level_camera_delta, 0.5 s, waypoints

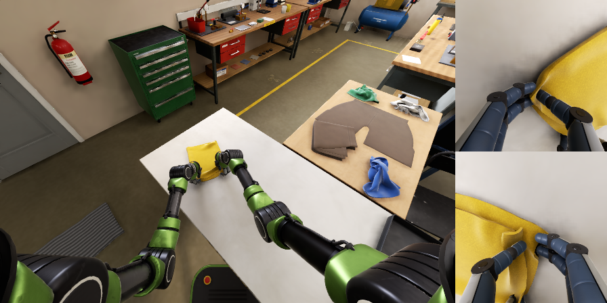R -34 870 545, -6 100 5, 66 8 -75, 14, tips 0 -16 145, 12 15 146, -12 16 146. L -170 867 484, 4 99 12, 35 -12 93, 0, tips 0 16 143, 12 -1 145, -12 1 145. Base. Head 0 52. Camera 889, 0 79 62, 100 0 0

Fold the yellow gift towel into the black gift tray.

R504468490500500500527t500485501i500513500m500512500 L500500500499500499500t500473486i500521487m500520488 B500500500 E500500
